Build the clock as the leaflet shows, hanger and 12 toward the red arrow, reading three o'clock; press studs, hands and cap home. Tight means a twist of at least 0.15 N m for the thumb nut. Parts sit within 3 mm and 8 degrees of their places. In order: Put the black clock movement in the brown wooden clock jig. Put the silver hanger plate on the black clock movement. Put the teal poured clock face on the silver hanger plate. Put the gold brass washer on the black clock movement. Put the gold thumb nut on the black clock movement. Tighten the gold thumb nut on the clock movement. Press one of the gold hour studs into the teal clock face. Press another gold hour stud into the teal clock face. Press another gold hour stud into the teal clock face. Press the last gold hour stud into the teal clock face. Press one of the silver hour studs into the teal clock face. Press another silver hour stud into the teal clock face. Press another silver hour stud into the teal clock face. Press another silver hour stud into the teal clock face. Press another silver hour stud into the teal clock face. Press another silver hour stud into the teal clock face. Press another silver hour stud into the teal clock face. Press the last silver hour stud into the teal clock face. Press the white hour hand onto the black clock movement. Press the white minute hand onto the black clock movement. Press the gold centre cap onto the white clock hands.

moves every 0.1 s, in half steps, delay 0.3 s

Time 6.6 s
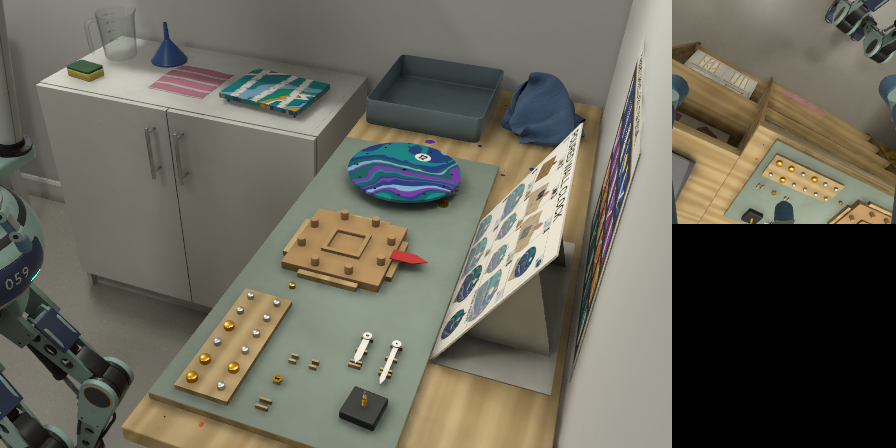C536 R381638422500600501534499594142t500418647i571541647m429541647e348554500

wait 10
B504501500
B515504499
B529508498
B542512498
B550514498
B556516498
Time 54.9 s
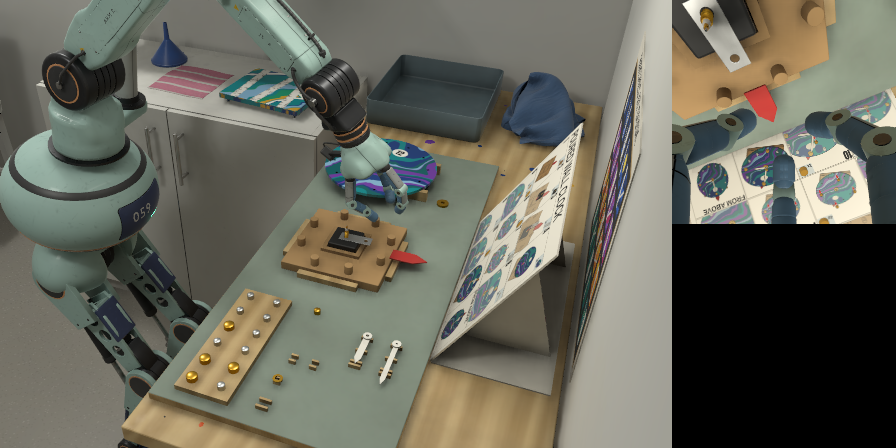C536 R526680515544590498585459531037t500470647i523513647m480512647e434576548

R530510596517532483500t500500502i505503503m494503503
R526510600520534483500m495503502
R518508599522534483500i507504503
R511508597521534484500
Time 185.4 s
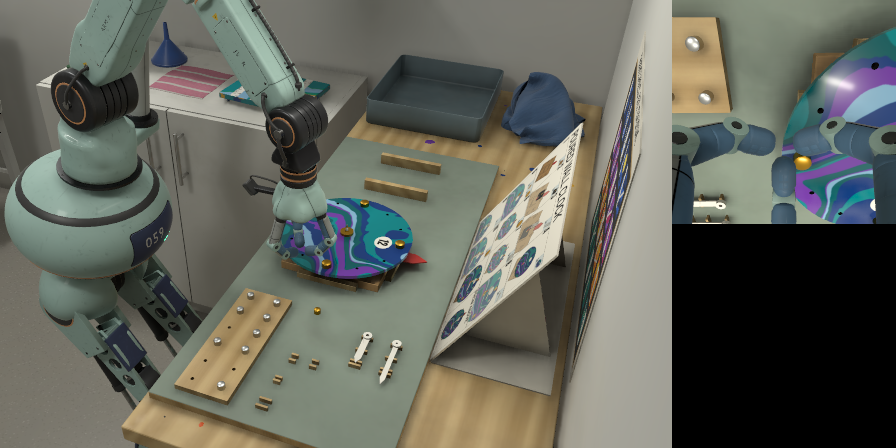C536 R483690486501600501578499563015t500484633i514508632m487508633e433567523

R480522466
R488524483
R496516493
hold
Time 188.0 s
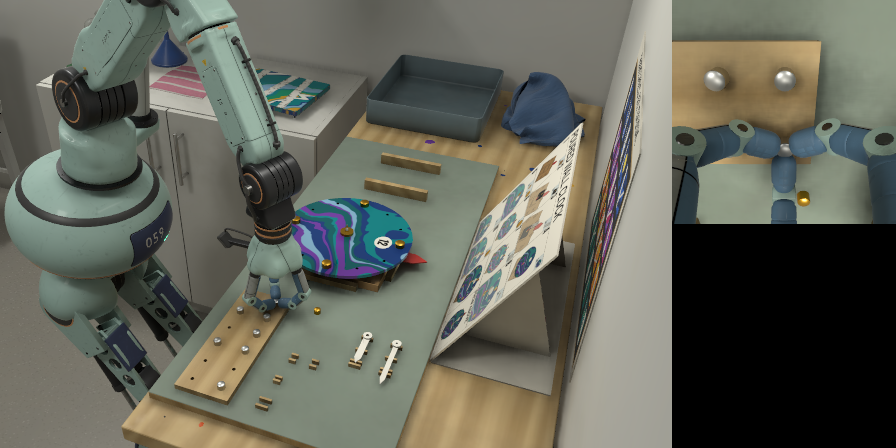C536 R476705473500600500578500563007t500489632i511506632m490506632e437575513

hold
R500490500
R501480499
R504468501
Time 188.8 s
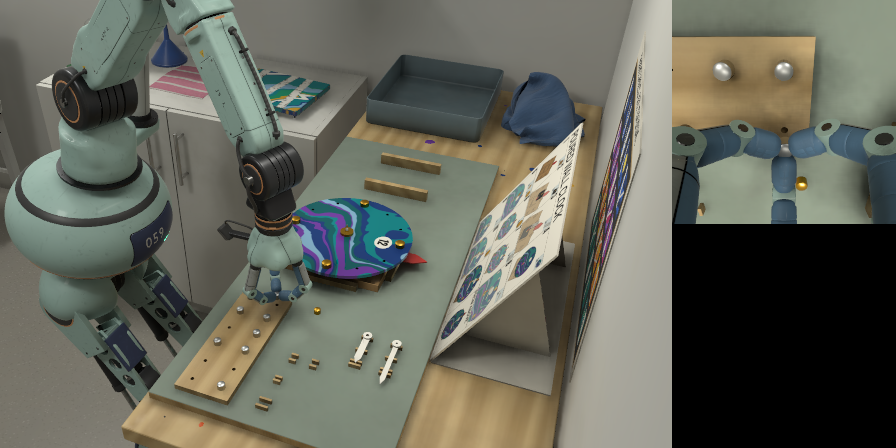C536 R477699474500600500578500563007t500489632i511506632m490506632e435572515

R588486541
R597496544
R595500545501500499500
R590500542
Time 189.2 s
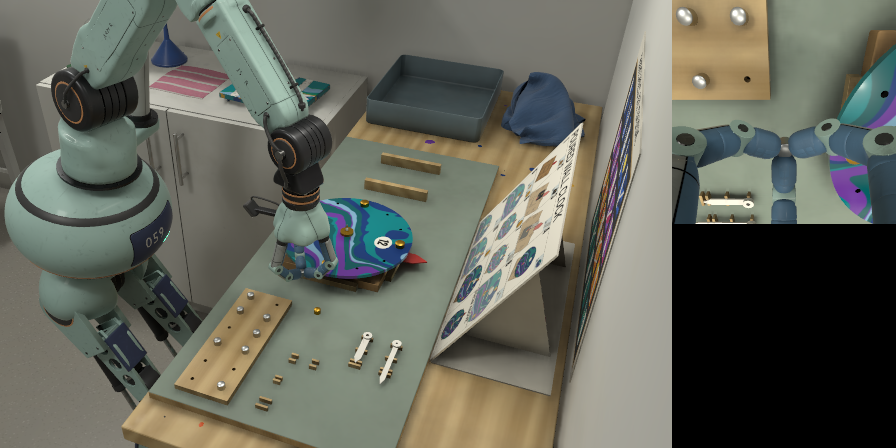C536 R492692481499600499578501563007t500489632i511506632m490506632e439573520

R583500538
R570500531
R557500527
R543500519
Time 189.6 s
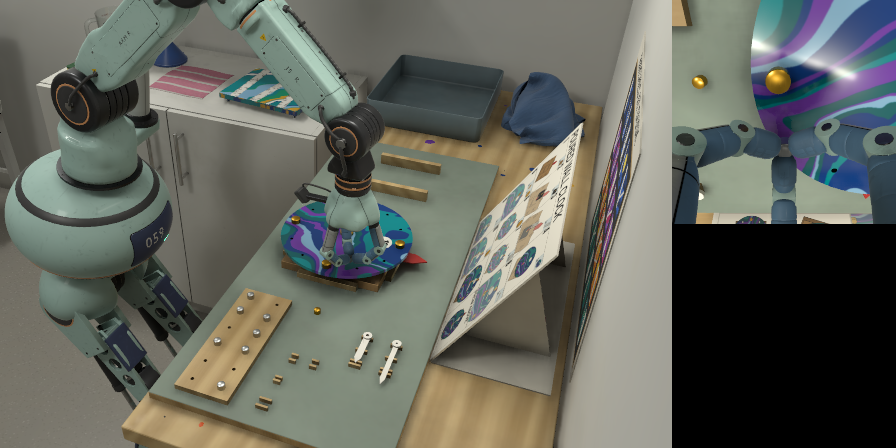C536 R512692490499600500578501563007t500489632i511506632m490506632e449580523

R531500514
R516502507
R506500503
hold
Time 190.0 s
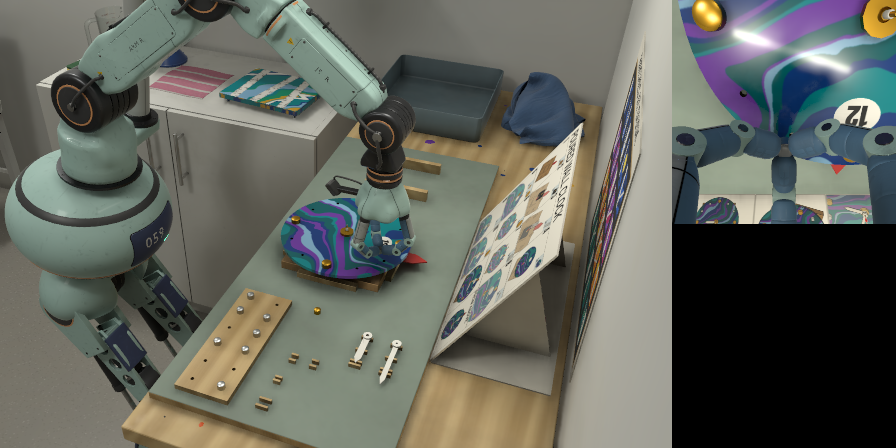C536 R522692494500600500578501563007t500489632i511506632m490506632e454584524

hold
R500504500
R501506499
R501510499
R500514500m504497497
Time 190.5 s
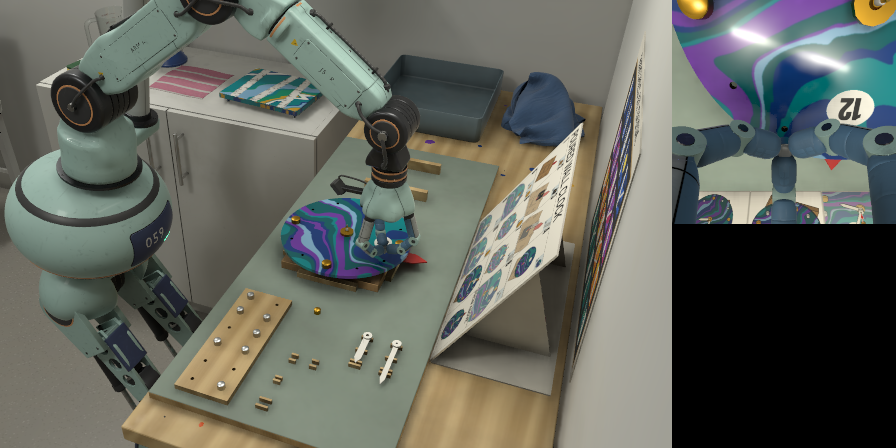C536 R523692495500600500578500563007t500489632i511506632m490506632e455585524

R499518501
R500516500
R500514500
R500510500
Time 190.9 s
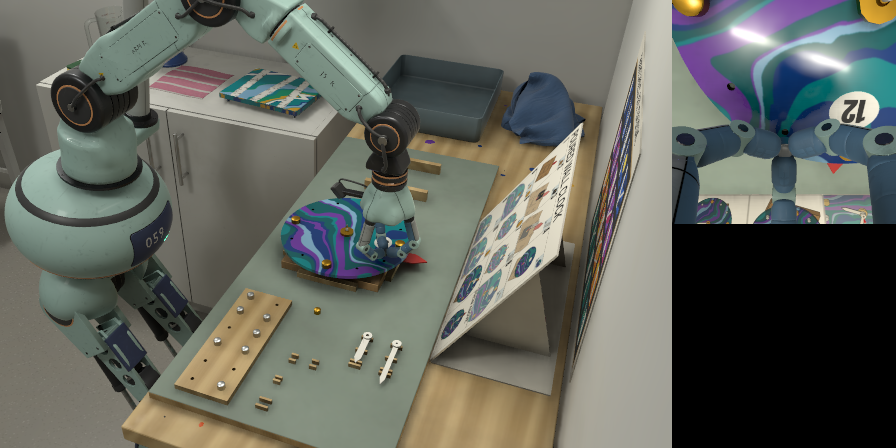C536 R523695495500600500578500563007t500489632i511506632m490505632e456586524

hold
R500502500
hold
hold
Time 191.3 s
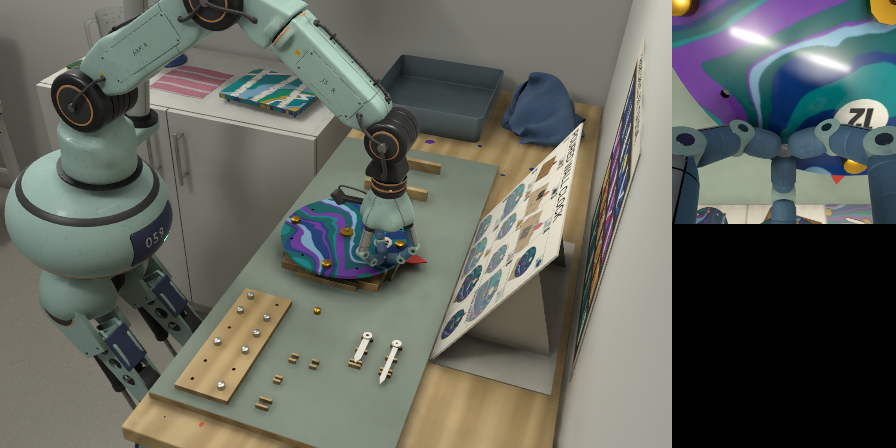C536 R523697495500600500578500563007t500489632i511506632m490505632e456587523

Rt500505497i492496495m508496495
Rt500513491i483490486m517490486
Rt500520483i475486473m526485473
Rt500522480i472484468m528484468
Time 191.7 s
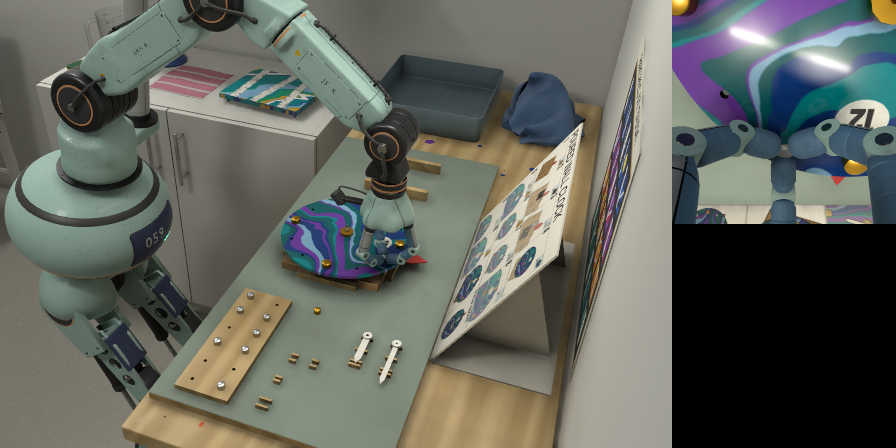C536 R523697495500600500578500563007t500489632i511506632m490505632e456587523

Rm528484467
Rt500522480
R500500503
R500502506
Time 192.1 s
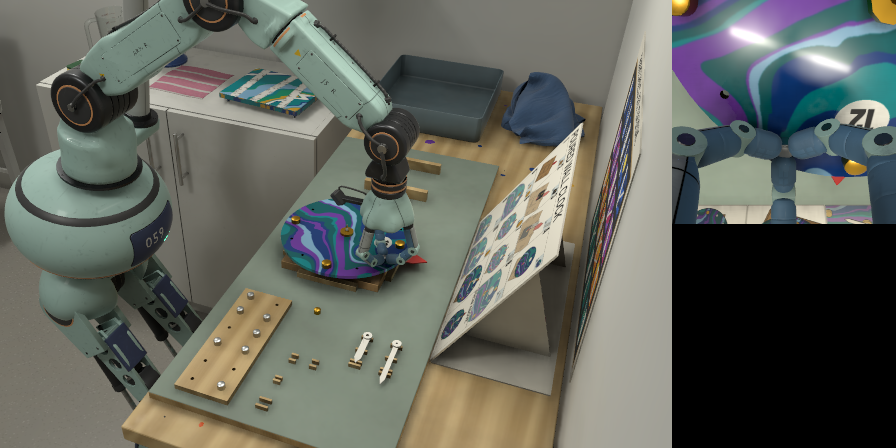C536 R523698495500600500578500563007t500489632i511506632m490505632e456587523

hold
R499504504
R496506504
hold
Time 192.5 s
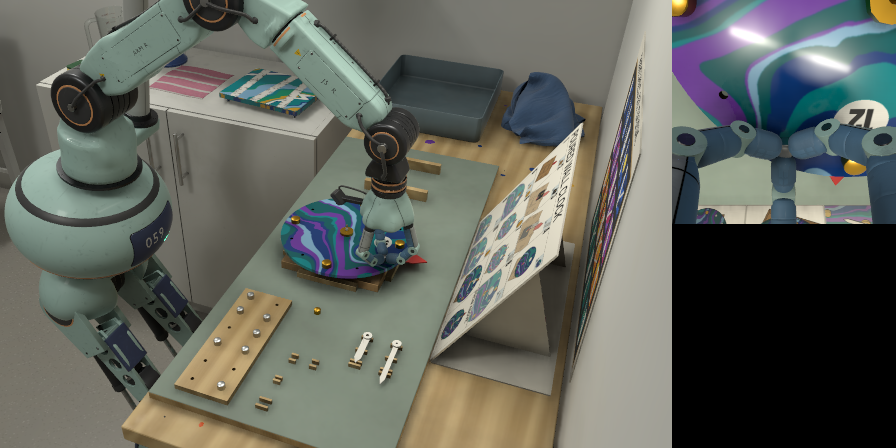C536 R523698495500600500578500563006t500489632i511506632m490505632e456587524

R497510506
R497514506
R496518504
R496522504
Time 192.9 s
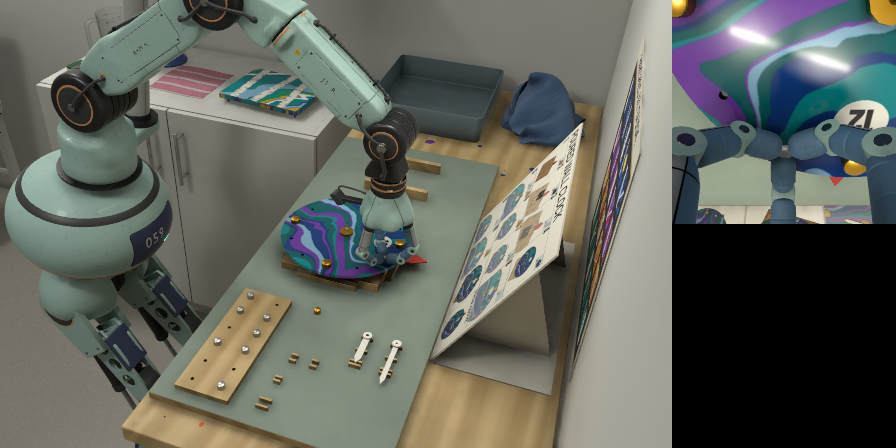C536 R523698495500600500578500563007t500489632i510507632m490505632e456587524

R496522507
R496524507
R496526507
hold
hold
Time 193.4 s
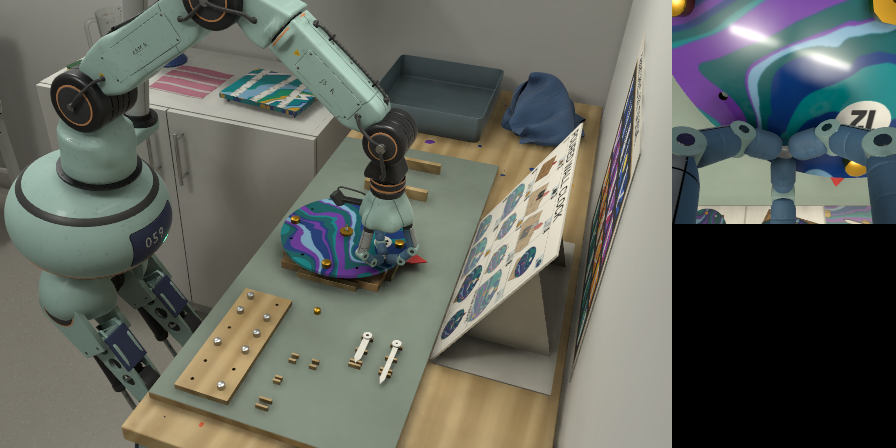C536 R523698495501600500578500563007t500489631i510507631m490505632e456587524

R499518504
R500512503
R501508501
R501504499t500517486i478486478m524487476
R501500499t500506496i491495494m510495494
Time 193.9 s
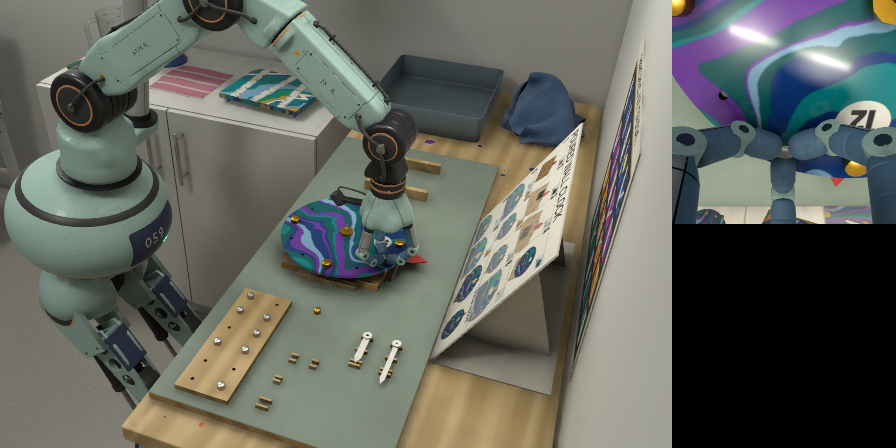C536 R523698495500600500578500563007t500489632i510507631m490505632e456587524

R501498499t500499500i500501500m499500500
R501498499t500497500i502502500m497501500
Rt500496500i503502500m497502500
hold
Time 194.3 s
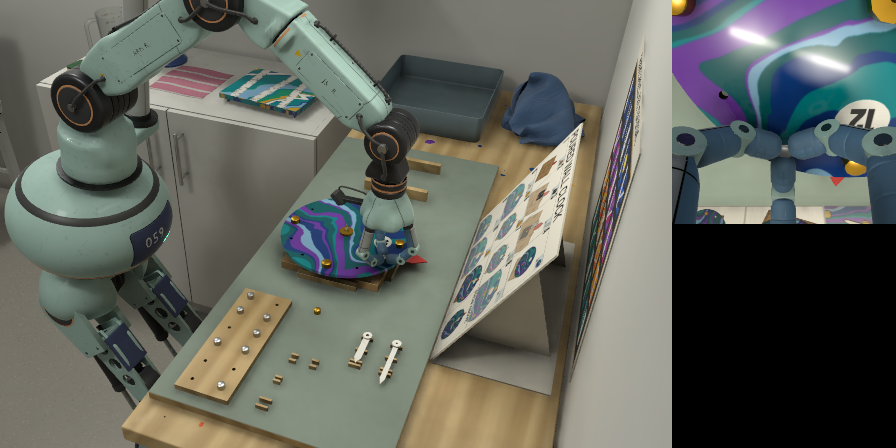C536 R523698495500600500578500563007t500489632i511506632m490505633e456587524

hold
Ri500499500m498501500
Rm499501500
R500498500
R499488501t500499501i500500501
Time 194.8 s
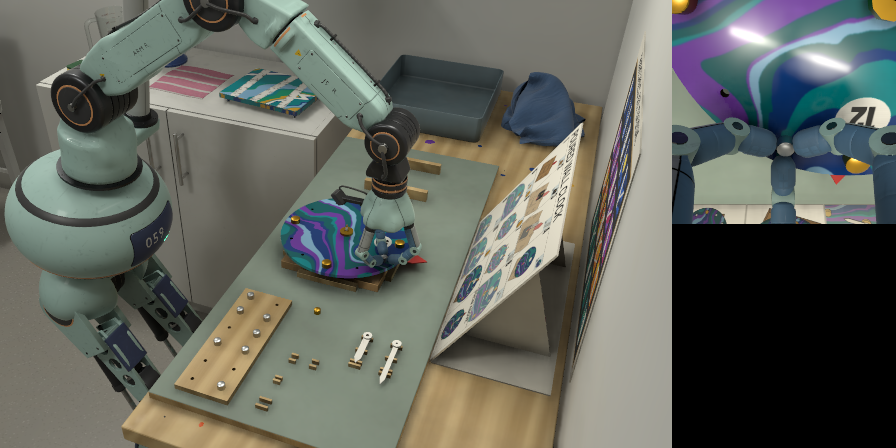C536 R523697495500600500578500563014t500485632i513508632m487507633e456587523

R493480499
R472482492
R449490484
R429494478
R415496473
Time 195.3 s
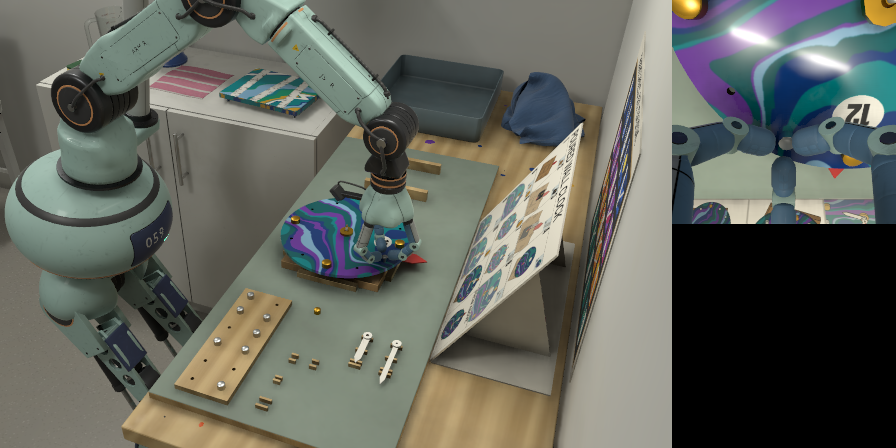C536 R521694494500600500578500563015t500484633i513508633m486508633e454584524

R405498472
R401500470i501500500
R398500470
R401500470
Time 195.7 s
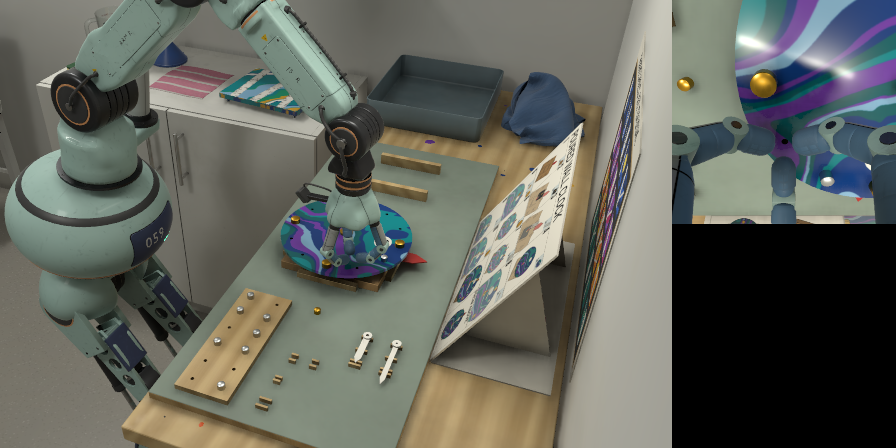C536 R503693489501600500578500563015t500484633i513508633m486508633e444576522

R402502472
R406502473
R420504476
R433504480
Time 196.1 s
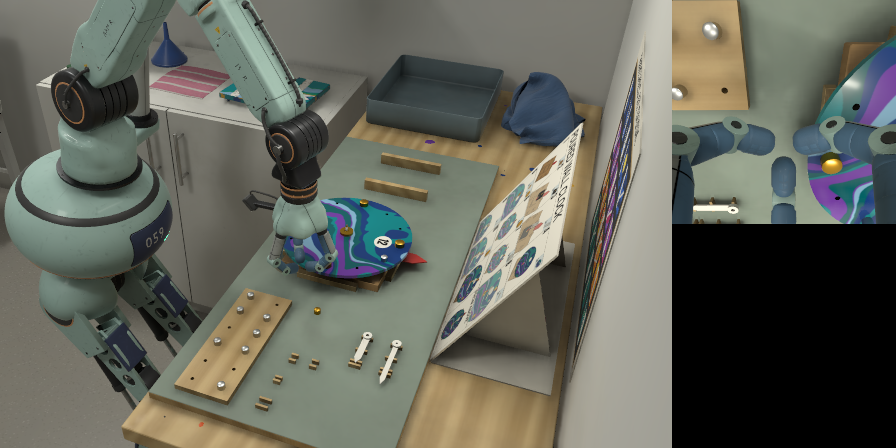C536 R481694483501600500578499563016t500484633i514508633m486508633e434569521

R450508485
R467510491
R484508496
R496502499
